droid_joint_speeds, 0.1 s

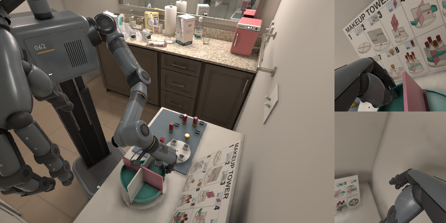R joints 103 49 -58 48 -107 94 -128, 702 -169 578, -3 23 -97, 86 -49 -14, 96, tips 17 -13 122, 29 106 123, 6 107 125, -18 107 121. L joints 46 13 -48 70 8 -94 94, 661 81 132, -2 -3 -100, -70 -71 3, 0, tips 17 -39 123, 24 -54 124, 6 -52 125, -13 -42 56. Torso joints 769. Camera 910 -172 769, -52 52 -68, 69 72 3

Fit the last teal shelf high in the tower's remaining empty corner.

[0.00, -0.01, 0.00, -0.01, 0.00, 0.00, 0.00, 0.00, 0.000, 0.000, 0.000, 0.000, 0.000, 0.000, 0.000, 0.000, 0.000, 0.000, 0.000, 0.000, 0.02, -0.03, -0.01, -0.03, 0.00, 0.00, 0.01, 1.00, 0.000, 0.000, 0.000, 0.000, 0.000, 0.000, 0.000, 0.000, 0.000, 0.000, 0.000, 0.000, 0.000]
